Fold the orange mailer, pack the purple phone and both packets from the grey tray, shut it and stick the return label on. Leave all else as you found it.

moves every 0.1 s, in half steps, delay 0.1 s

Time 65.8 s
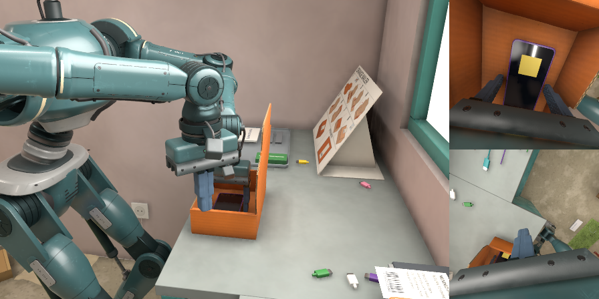C522 R489587398500600500412500452000e422520367 L499629467500600500402500519084e493553539

L499398504e509440514
L504390528503500500500e508440536
L510416557506500499500e506448549
L516450589508500499500
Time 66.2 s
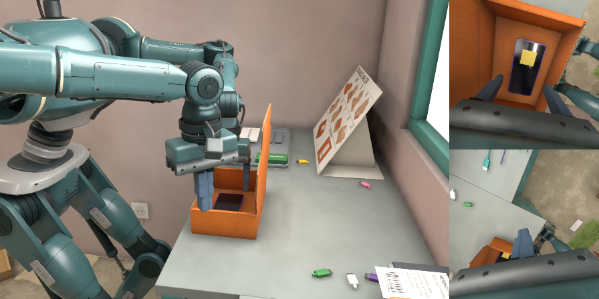C522 R489587398500600500412500452000e422519367 L499613469500600501402500520084e495543543

L515478614511500498500
L518492623513500500500
L519494624513500500500
L519494624514500498500e475486591
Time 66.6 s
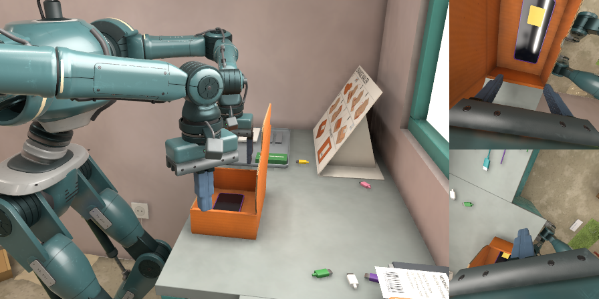C522 R489587398500600500412500452000e422520367 L503606492502600508402500520084e494537562

L518494626514500498500e467480590
L517494625511500498500
L518496623511500498500
L521500623508498499500
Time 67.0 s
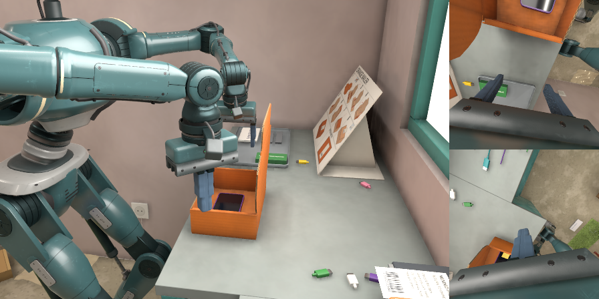C522 R489588398500600500412500452000e422520367 L507604520504599516402500520084e486534582

L520506620
L520510620e439500572
L520512620
L521512618
